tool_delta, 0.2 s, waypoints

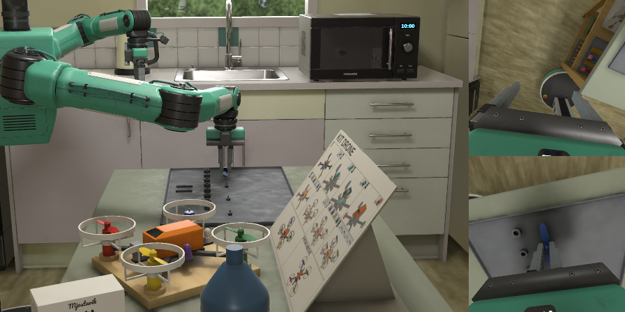R -30 524 1956, -1 100 -1, 100 1 5, 12. L -318 318 2283, 0 100 0, 25 0 -97, 110. Base. Camera 1341, 0 24 97, 100 1 0

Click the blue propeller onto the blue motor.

R500499495500500500488 L500500500 B500500500
